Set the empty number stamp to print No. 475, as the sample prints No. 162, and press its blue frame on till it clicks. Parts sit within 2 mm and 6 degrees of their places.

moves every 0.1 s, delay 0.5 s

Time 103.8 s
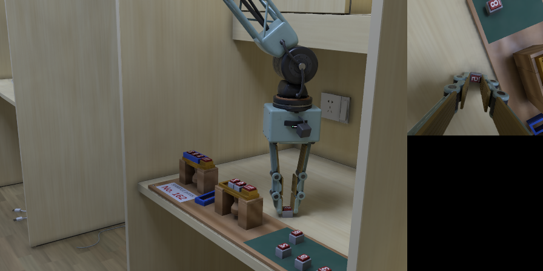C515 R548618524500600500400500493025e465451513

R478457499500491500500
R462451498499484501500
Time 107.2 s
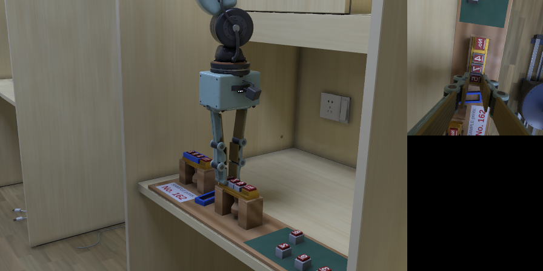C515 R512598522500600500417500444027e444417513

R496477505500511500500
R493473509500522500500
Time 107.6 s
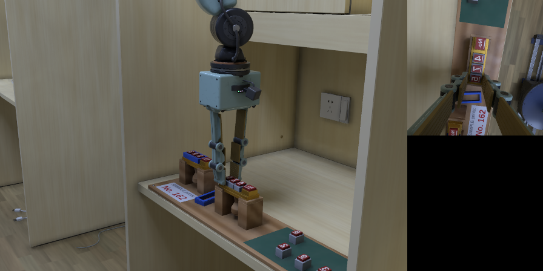C515 R512598522500600500417500444034e444417513

R488501515500539501500
R488501516500539501500
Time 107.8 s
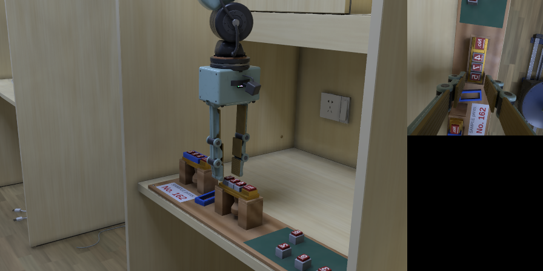C515 R511593523500600500414500449053e442414513

R488503516500539501500
R488509516501540500500
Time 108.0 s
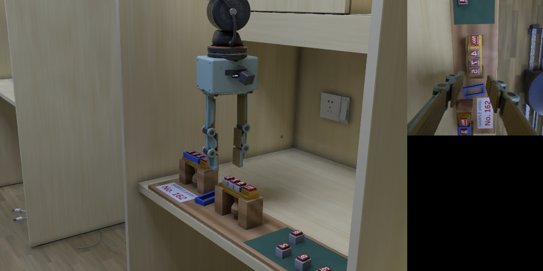C515 R509587526501600500405501468053e438410514

R488516515501539500500
R490529514500534500500
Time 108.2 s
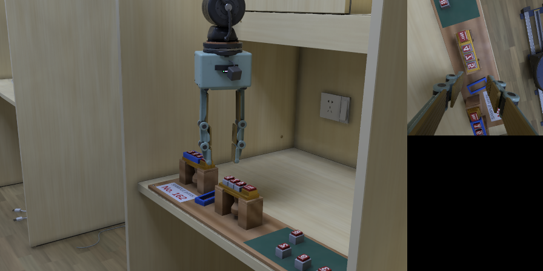C515 R507588529501600500400500496053e437409516

R492540511500527501500
R495544506501516500500
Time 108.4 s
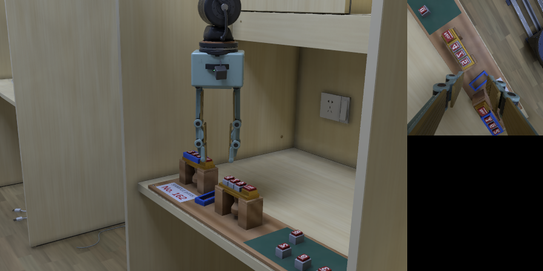C515 R505588531500600500402500517053e436408518

R498540502501506500500
R499528501
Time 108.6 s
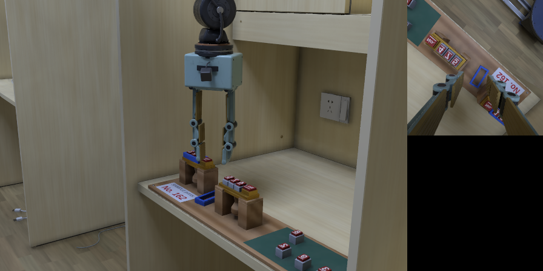C515 R503590535501600500411501545053e436409520

R501516500
hold
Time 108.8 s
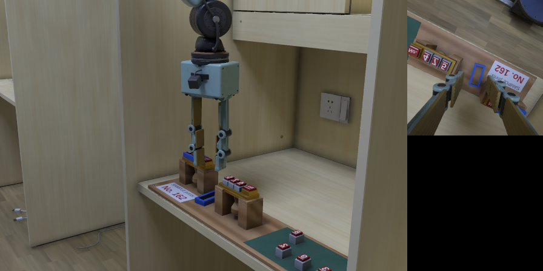C515 R501597538500600499423501564053e438411523

R500501500
hold
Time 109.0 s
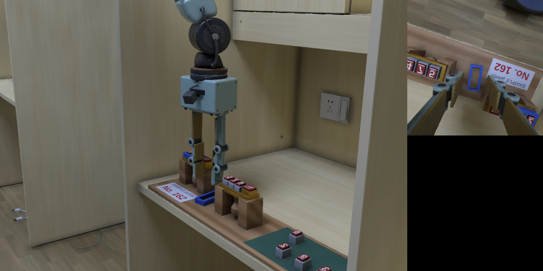C515 R500608538500600500430500572053e444420525

hold
R500505500
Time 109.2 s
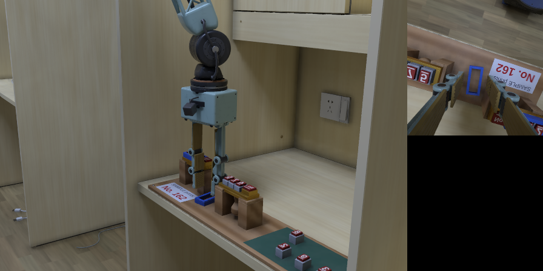C515 R500611539499600500430500571053e446422526

R500510500
R500514500
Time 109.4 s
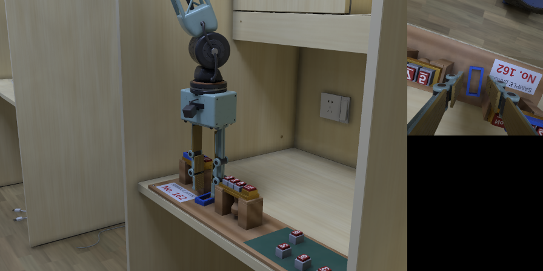C515 R500612539500600500430500571053e446423526

R500512500
R500507500
